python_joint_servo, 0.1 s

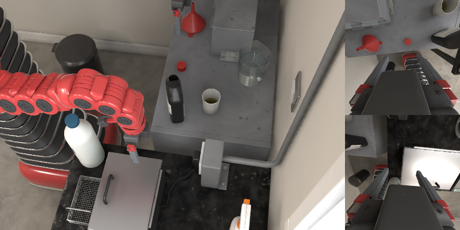R joints 71 35 -33 5 14 -38 -1, 622 -356 269, 0 0 -100, 0 -100 0, 80. L joints 53 35 -35 3 15 -35 18, 658 164 237, 2 -1 -100, -2 -100 1, 80. Torso joints 815. Camera 855 -813 1351, -13 47 -88, 98 18 -5
right.servo_j([1.245, 0.604, -0.572, 0.081, 0.242, -0.662, -0.013])
right.gripper.move(0.080)
left.servo_j([0.931, 0.611, -0.606, 0.047, 0.256, -0.608, 0.323])
left.gripper.move(0.080)
torso.move(0.815)

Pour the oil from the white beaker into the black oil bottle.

right.servo_j([1.244, 0.604, -0.572, 0.081, 0.241, -0.662, -0.013])
left.servo_j([0.968, 0.601, -0.640, 0.050, 0.228, -0.582, 0.303])
